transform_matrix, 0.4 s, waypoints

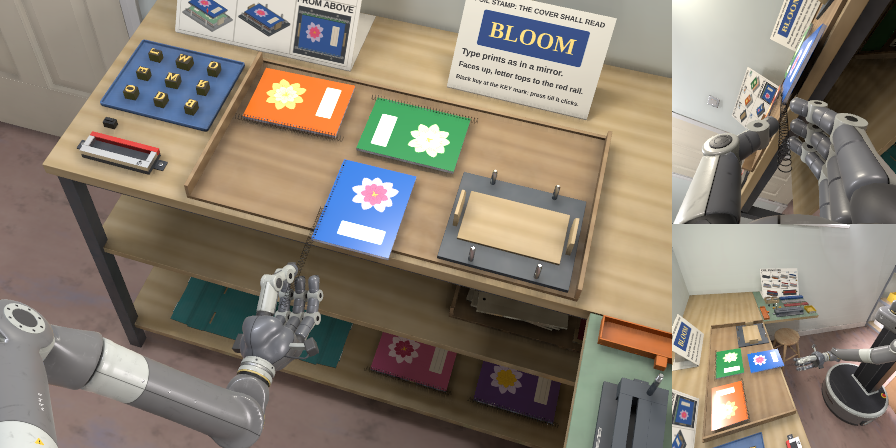R 712 -3 19, 100 2 0, 0 -39 -92, 14, tips 0 -19 176, 30 16 178, 0 19 178, -30 16 178. Base. Camera -32 -344 1303, 56 19 -81, 32 -95 -1
matrix: 0.014 0.005 1.000 0.712 -0.919 -0.394 0.015 -0.003 0.394 -0.919 -0.001 0.019; gripper: 0.014; thumb: 0.000 -0.019 0.176; index: 0.030 0.016 0.178; middle: 0.000 0.019 0.178; ring: -0.030 0.016 0.178
base: 0.000 0.000 0.000

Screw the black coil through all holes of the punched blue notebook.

matrix: 0.013 -0.005 1.000 0.712 -0.955 0.296 0.014 -0.003 -0.296 -0.955 -0.001 0.019; gripper: 0.011; thumb: 0.000 -0.018 0.176; index: 0.030 0.008 0.178; middle: 0.000 0.018 0.178; ring: -0.030 0.008 0.178
